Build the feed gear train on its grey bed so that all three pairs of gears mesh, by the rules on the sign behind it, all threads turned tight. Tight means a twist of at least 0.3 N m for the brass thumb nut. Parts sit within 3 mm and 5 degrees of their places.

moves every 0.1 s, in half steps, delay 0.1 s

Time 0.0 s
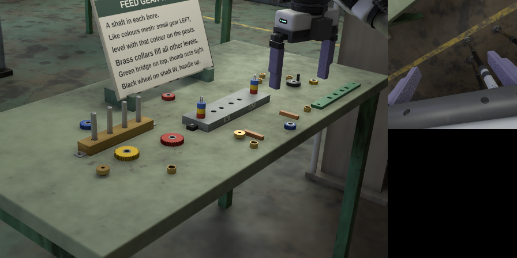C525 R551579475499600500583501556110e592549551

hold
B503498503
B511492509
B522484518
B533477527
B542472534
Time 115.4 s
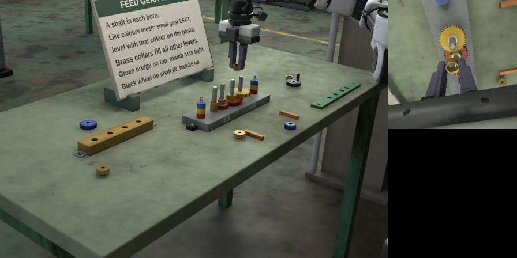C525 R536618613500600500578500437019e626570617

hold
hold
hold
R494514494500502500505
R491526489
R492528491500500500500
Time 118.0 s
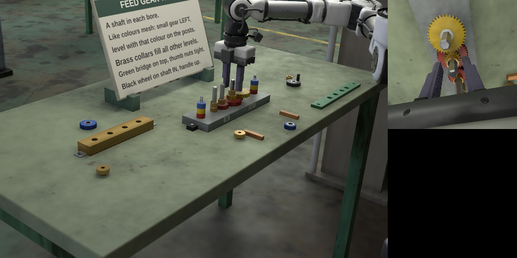C525 R534631610500600500577500436033e624577618

R545448559
R556474576
R564496585
R566506588
R566512588
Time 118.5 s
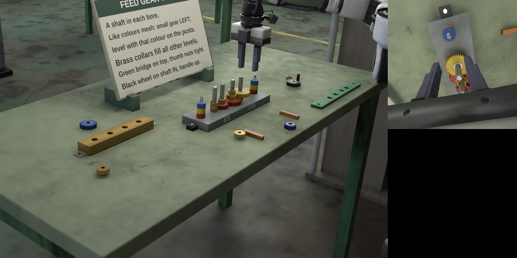C525 R548622628500600499577500436039e635573616

R565516586
R564518585
R565522586
R565524586
R564526585
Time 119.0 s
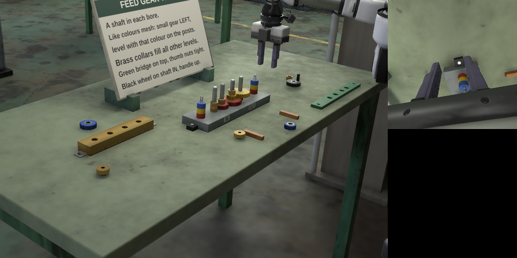C525 R566627652500600499577499436039e646576614

R564526585
R564526585503500501500
R563526583
R562528581
R552530569
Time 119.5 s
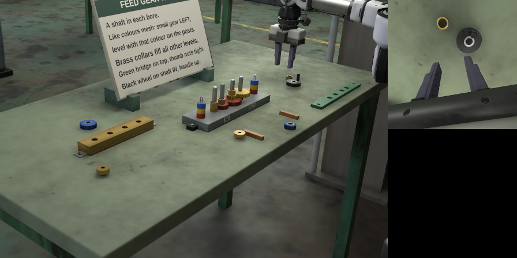C525 R584634675500600500577500436039e649580613

R535530551
R519522530
R509510511
hold
hold
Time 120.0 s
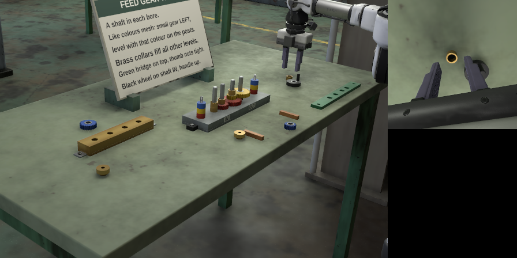C525 R591640684500600500577500437039e647583614

hold
R498518501
R498536501
R497542499
R498536501500500500461e501526497
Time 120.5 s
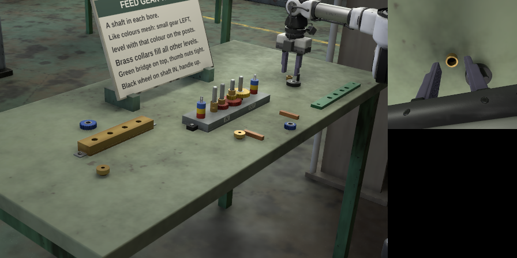C525 R591645684500600500577500436039e647584614

R500522500
R500510500
R500500500
hold
hold
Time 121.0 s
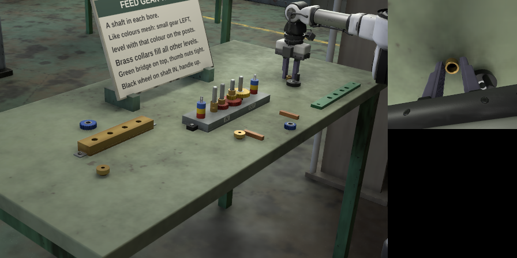C525 R591649684500600500577500437021e647588613

hold
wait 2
R500478500
R497454495
R483434478
R466430455
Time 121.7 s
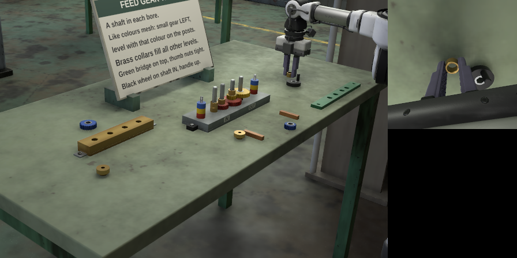C525 R591644684500600500577500436019e647586613

R453440435
R443458423498500501500
R439470416
R436474415
R436476415
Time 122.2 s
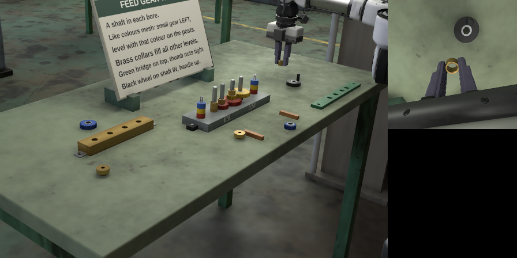C525 R578630666500600500577500436019e650579612

R436476415
R436476415
R438476414e470494510
R438476414
R436476415
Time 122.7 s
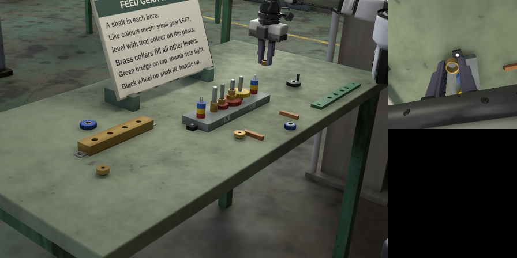C525 R560623643500600500577500436019e645575614

R437476417
R441480419
R453492438
R467502457
R483506478
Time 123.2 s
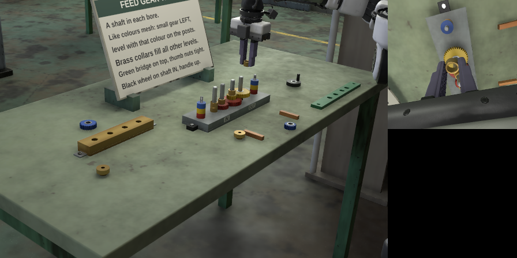C525 R544618622500600500577501436019e634571616

hold
hold
hold
hold
R497514495499500498505
R494526490
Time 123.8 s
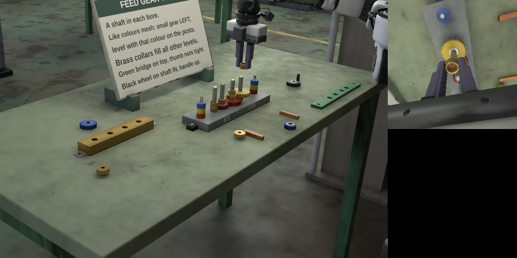C525 R542619619499600500577501436019e632571617

R494528490
R497524495
R499524498
R500530500
R500538500
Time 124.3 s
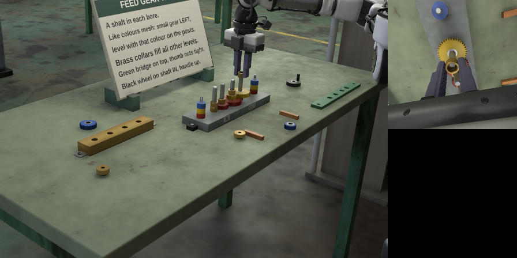C525 R541625618500600500577500436020e631574617

R500542500
R501536502
R500526500
R500514500
hold
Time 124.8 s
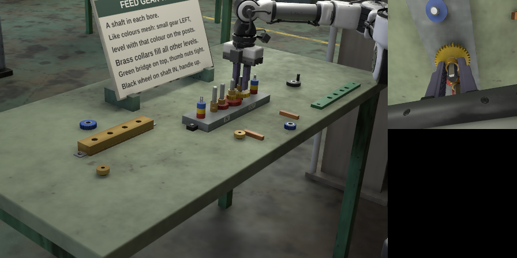C525 R541635618500600499577500436020e631579617

hold
R500500500500500500512
hold
hold
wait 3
R500492500
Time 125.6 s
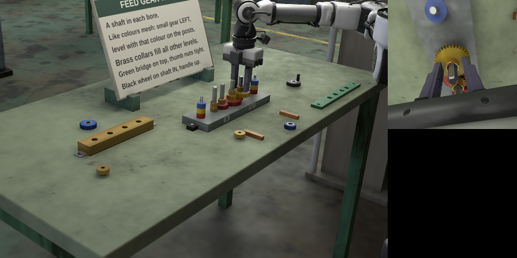C525 R541635618500600500577500436032e631579617

R500476500
R500454500
R500436500
R500434500
R500446500
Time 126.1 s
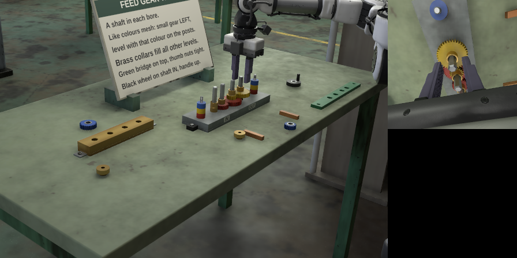C525 R541626618500600500577500436032e631575617

R500466500
hold
hold
hold
hold
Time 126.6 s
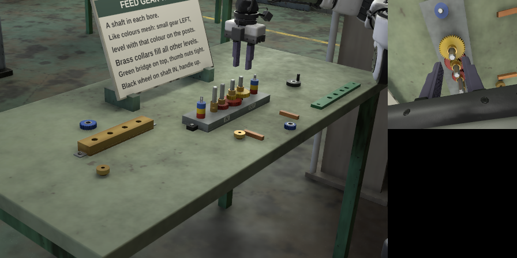C525 R541618618500600500577500436032e630570617

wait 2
R498502501
hold
R500500500
hold
B500501500
B501505500
B502513500
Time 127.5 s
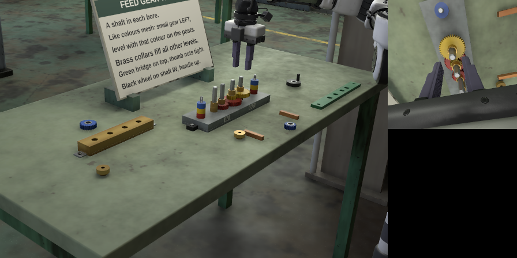C525 R541619618500600500577500436032e630571617

B504521500
B505529500
B506534500
B507536500
B507536500
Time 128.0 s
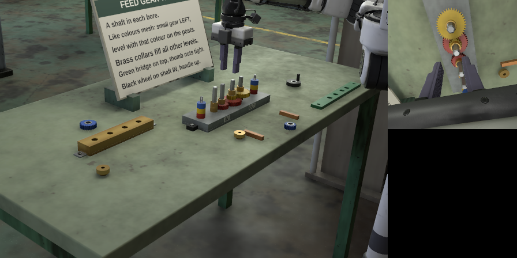C525 R530619608500600500577500436032e621571609

B507533500
B506529500
B504522500
B502513500
hold
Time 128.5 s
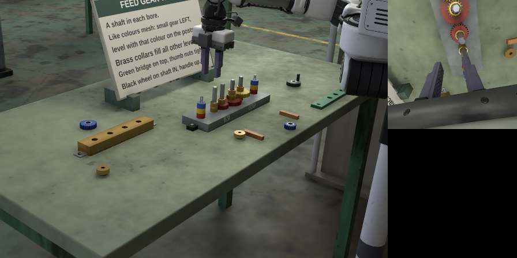C525 R517619598500600500577500436032e607571598

hold
hold
hold
hold
hold
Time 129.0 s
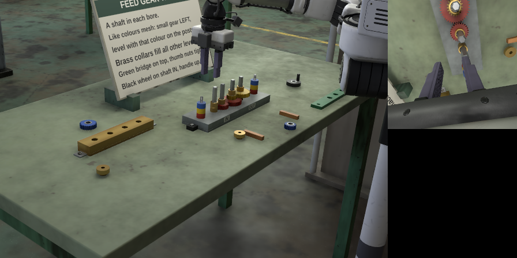C525 R517619598500600500577500436032e607571597

R504500500500500500518
R520500494
R539500487
R564500481
R584502475
R593508471
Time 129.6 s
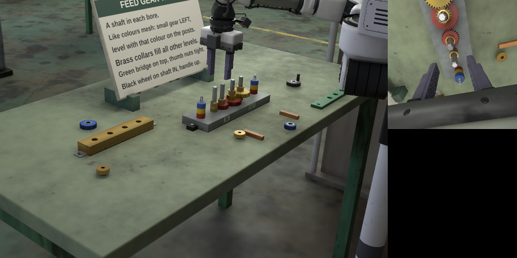C525 R525619596500600500577500436050e615571596

R595516470
R595526470
R593534471
R590540473
R586546475
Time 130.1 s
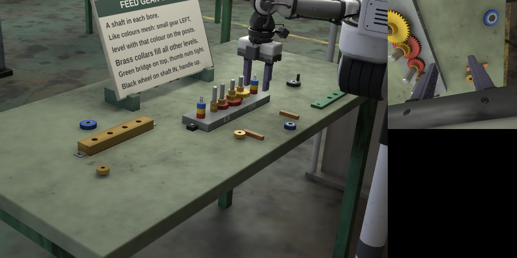C525 R551624588499600500577500436050e641575586

R582550476
R575550476
R555546481
R534538490
R517522496
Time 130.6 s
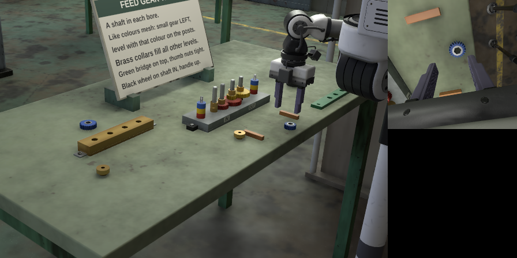C525 R571637581499600500577500436050e661584570

hold
hold
hold
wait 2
R500498500
hold
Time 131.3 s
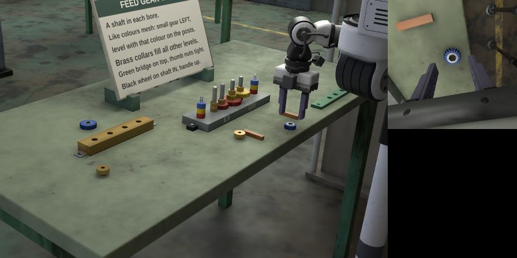C525 R573640581500600500577500436050e662585568

hold
hold
R501518502
R501536502
R500542500e501528497
R500538500502500499460
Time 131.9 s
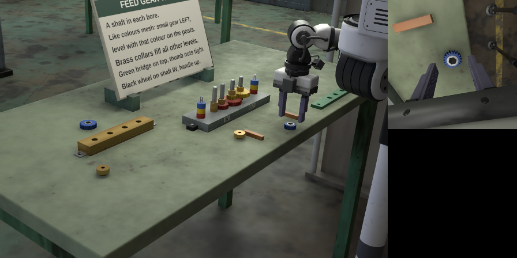C525 R573643581500600499577500436050e662587567

R500524500502500499460
R500508500500500500460
hold
R500500500501500502460
R500500500500500500490
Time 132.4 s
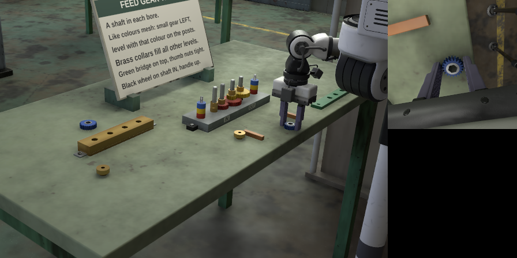C525 R573649581500600500577500436032e662590567

R500500500500500500490
R500500500500500500490
hold
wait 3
R497482499
R491460504
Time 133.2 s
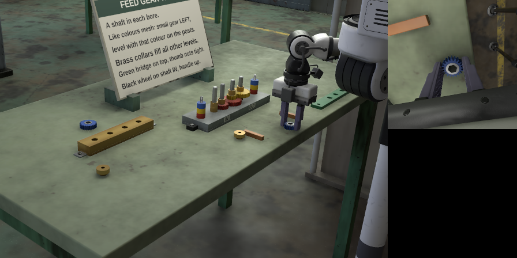C525 R573649581500600500577500436031e662590567

R469446511
R444440517500502500500
R426444522500504500500
R416452525500504500500
R413456527
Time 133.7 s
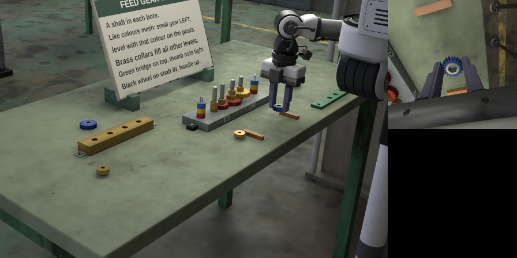C525 R562635584500600500576500435031e652582578

R412458526500502500500
R412458526500504500500e412480547
R413458527501504502500
R415462526501504502500
R418466524
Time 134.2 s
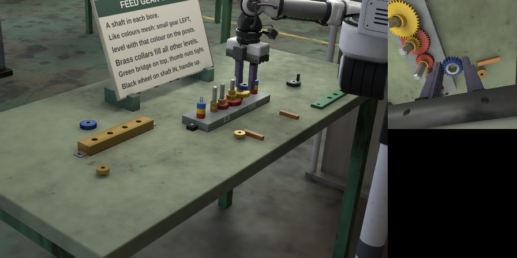C525 R538623592500600500574500433031e628575592

R434478519500502500500
R457494514
R479502509
hold
R500500500501500502500
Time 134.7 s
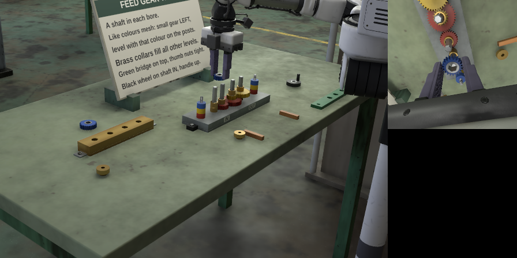C525 R523619596500600500573499432031e612572596

hold
R499500498500500500505
R492508491
R486518483
R487520484
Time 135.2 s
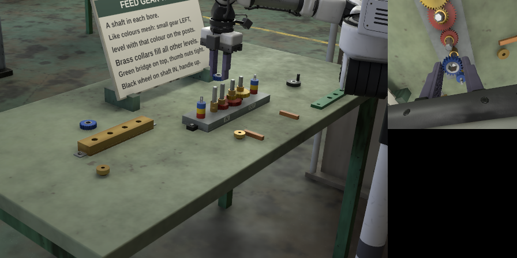C525 R523619595500600500573500432031e612572596

R492520491
R498524497
R500532500
R500538500
R500540500
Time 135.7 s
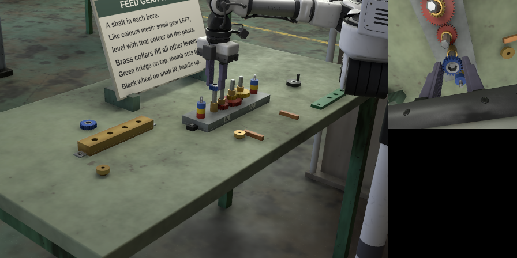C525 R521626593500600500573500432032e610575597

R500534500
R500528500500502500500
R500514500
hold
hold
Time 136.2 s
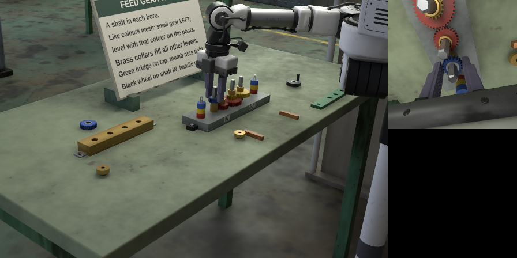C525 R521634593500600500572500431032e611579597

R500500500500500500513
hold
hold
hold
hold
hold
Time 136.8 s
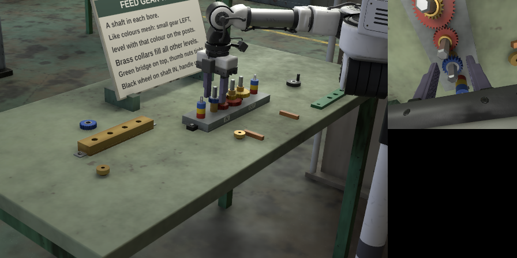C525 R521634593500600500572500431045e611579597

R500488500
R500468500
R486450497500498500518
R460438490
R434448483
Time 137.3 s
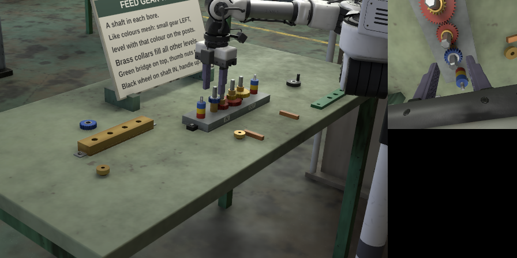C525 R519627593500600500573500432045e609576597

R415472479500498500500
R402492477
R398504475500498500500
R398512475
R398516475501498502500
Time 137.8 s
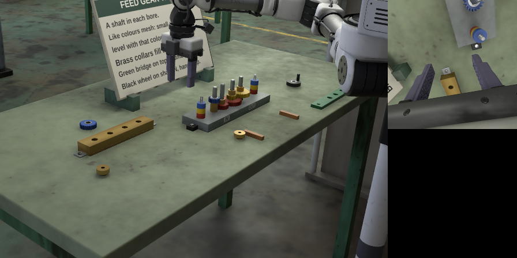C525 R494622587501600500574499433063e586571598

R398520475501498502500
R401522476501498502500
R401526476501498502500
R402528477501498502500
R400530478501496502500
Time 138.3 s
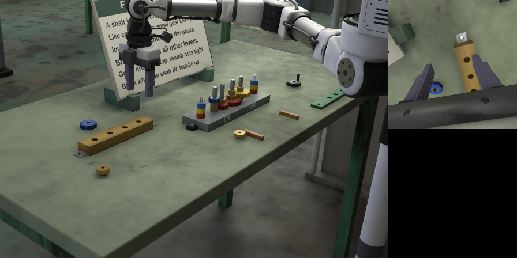C525 R467628580500600500575500434063e559573591

R402530477
R402532477
R405532478501498502500
R419532481
R442532487501498502500
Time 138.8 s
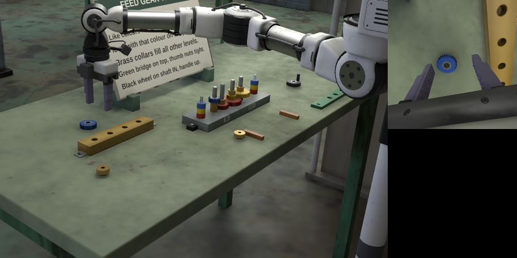C525 R441636574500600500577500436063e533578575

R468524494
R488512500
hold
hold
hold
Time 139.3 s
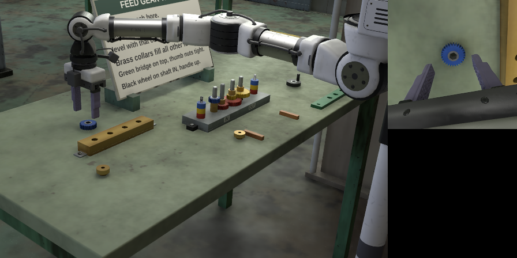C525 R435640572500600500577500436063e525581567

R503518501
R507536503
R505542504
R501536502500500500460
R500524500499500498460
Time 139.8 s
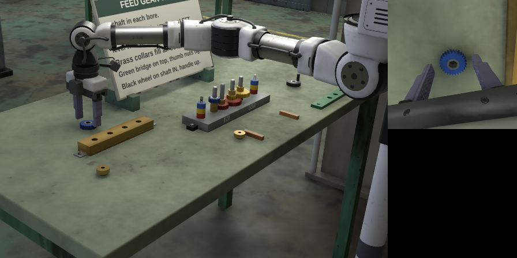C525 R436647573500600501577500436063e526583568

R500510500498500501460
R500502500498500501460
R500500500500500500490
R500500500500500500490
R500500500500500500490
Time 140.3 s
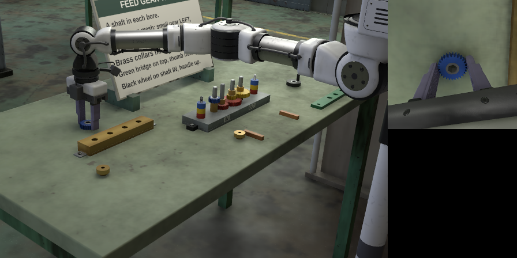C525 R436649573500600500577500436044e526585568

hold
hold
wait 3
R503480501
R509458503
R535444511500502500500
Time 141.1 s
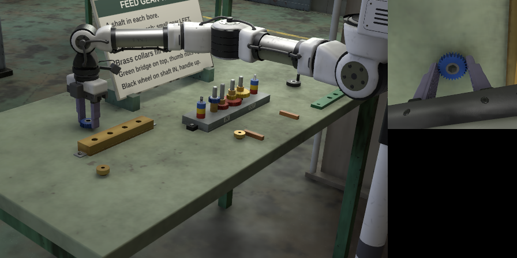C525 R436646573500600500577500436044e526585568

R562444519
R581450529500504500500e578480569
R591458530
R593462530499504498500
R593464530499506498500
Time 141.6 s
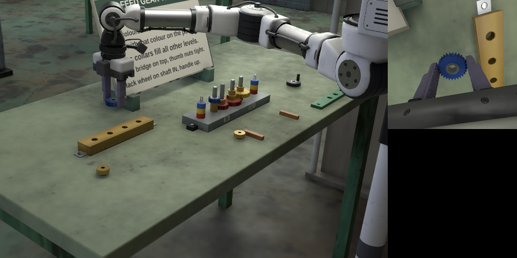C525 R455633579499600500575501434044e543578583

R596466531499506498500
R596466531499504498500
R594464532499504498500
R593468530499504498500
R596470531500506500500
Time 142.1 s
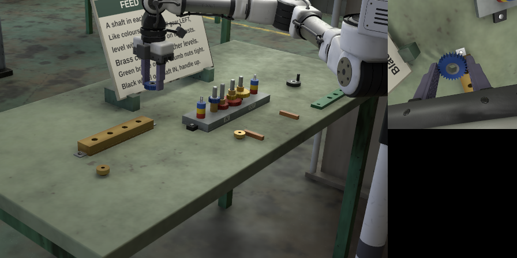C525 R480624587500600500572500431044e567573594

R596472531500506500500
R597476533499504498500
R597482533499504498500
R597486533499506498500
R597488533
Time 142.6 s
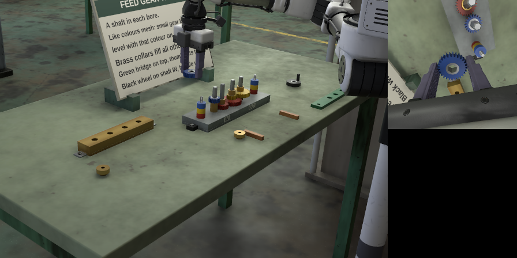C525 R506617596500600500569500427044e594570598

R596494531502504499500
R590502530502504499500
R570510524500504500500
R546514516
R520512506499502498500
